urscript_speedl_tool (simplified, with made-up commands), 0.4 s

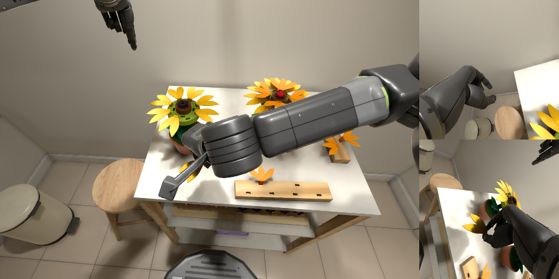R -17 409 252, 15 98 12, -61 0 79, 2, tips 15 34 124, 16 57 126, 6 44 72, -9 40 64, -21 39 58. L -212 264 544, 1 100 0, 27 0 -96, 8, tips 15 -31 125, 16 -63 126, 7 -44 74, -10 -41 66, -21 -39 59. Base. Head 5 49. Camera 1357, 0 79 61, 100 0 0

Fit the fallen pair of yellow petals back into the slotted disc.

right: speedl(in_tool([-0.022, 0.038, -0.107, -0.13, 0.12, -0.71]), a=5)
right: rq_move(255)
right: set_thumb([0.000, 0.000, 0.000])
right: set_index([0.000, 0.000, 0.000])
right: set_middle([0.000, 0.000, 0.000])
right: set_ring([0.000, 0.000, 0.000])
right: set_little([0.000, 0.000, 0.000])
left: speedl(in_tool([0.000, 0.000, 0.000, 0.00, 0.00, 0.00]), a=5)
left: rq_move(236)
left: set_thumb([0.000, 0.000, 0.000])
left: set_index([0.000, 0.000, 0.000])
left: set_middle([0.000, 0.000, 0.000])
left: set_ring([0.000, 0.000, 0.000])
left: set_little([0.000, 0.000, 0.000])
set_base([0.000, 0.000, 0.000])
set_head([0.00, 0.00])
